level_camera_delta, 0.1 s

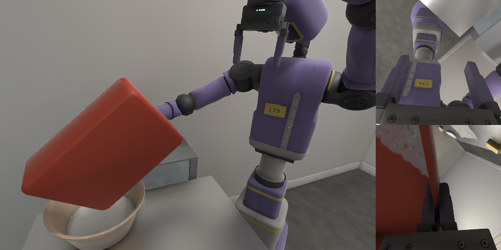R -102 274 392, 41 29 -86, 48 74 47, 3. L 138 15 392, 0 100 0, -82 0 57, 68. Camera 486, 2 39 92, 100 -4 0

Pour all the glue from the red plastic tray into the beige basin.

R495496504488505493497 L500500500500500500500
